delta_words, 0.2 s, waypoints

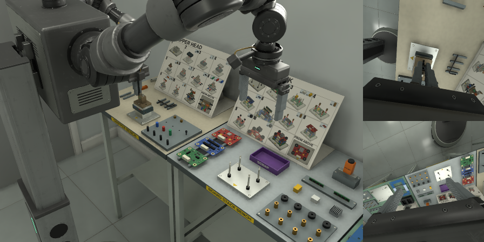R 189 461 780, 0 100 0, -58 0 82, 110. L -213 794 1475, -1 100 0, 75 0 66, 9. Base. Camera 1774, -1 54 84, 100 1 0

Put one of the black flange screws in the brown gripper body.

L down 1 away 1 tipaway 0 close 9 B500500500
